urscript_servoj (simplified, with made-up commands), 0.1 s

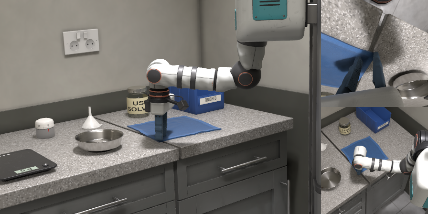R joints 2 10 95 9 -95 8, 383 -274 21, 5 -2 -100, 13 99 -1, 35. Torso joints 931. Camera 68 1323 476, 18 -96 -22, -98 -18 -5
servoj([0.0428, 0.1691, 1.6598, 0.1525, -1.6506, 0.1384])
rq_move(162)
set_torso([0.931])

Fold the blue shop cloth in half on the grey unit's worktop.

servoj([0.0472, 0.1708, 1.6274, 0.1631, -1.6247, 0.1432])
